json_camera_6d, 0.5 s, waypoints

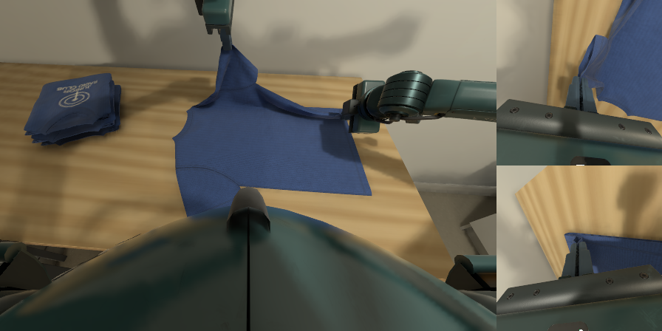R 274 -141 528, 5 -10 99, -5 99 11, 2. L -51 -298 456, 3 21 98, -7 98 -21, 2. Base. Head 0 54. Camera 380, 0 -58 -81
{"right": {"position": [0.274, -0.141, 0.528], "rotation": [0.997, 0.058, -0.046, -0.052, 0.993, 0.107], "gripper": 0.002}, "left": {"position": [-0.051, -0.298, 0.456], "rotation": [0.997, 0.063, -0.049, -0.072, 0.976, -0.206], "gripper": 0.002}, "base": [0.000, 0.000, 0.000], "head": [0.001, 0.950]}

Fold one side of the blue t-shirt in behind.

{"right": {"position": [0.274, -0.141, 0.528], "rotation": [0.997, 0.058, -0.045, -0.052, 0.993, 0.108], "gripper": 0.001}, "left": {"position": [-0.052, -0.316, 0.459], "rotation": [0.997, 0.062, -0.050, -0.072, 0.974, -0.214], "gripper": 0.000}, "base": [0.000, 0.000, 0.000], "head": [0.001, 0.950]}
